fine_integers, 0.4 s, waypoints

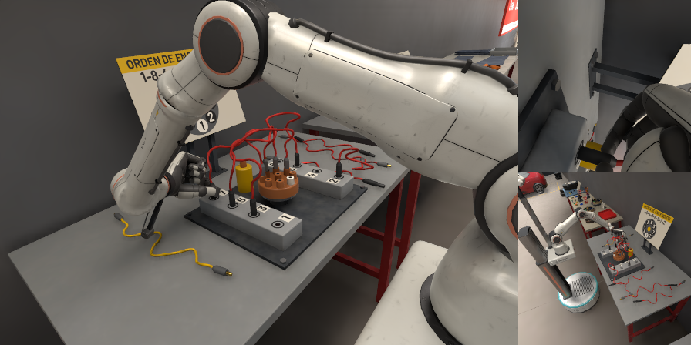R 735 -148 914, -30 -86 -42, 93 -36 5, 1, tips 23 50 153, 26 80 156, 9 64 89, -14 60 80, -31 59 73. Base. Camera 97 366 1328, 61 -67 -43, -76 -64 -7
73486,-14836,91403,18412,12223,-11277,87,2302,5013,15322,2586,8049,15578,932,6411,8913,-1397,6016,7979,-3077,5899,7257,0,0,0

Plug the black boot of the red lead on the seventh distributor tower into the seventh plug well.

72884,-15023,89426,18418,12290,-11394,0,2876,7792,13854,3211,5416,13890,933,6421,8915,-1417,6053,7936,-3021,5894,7256,9,31,-1
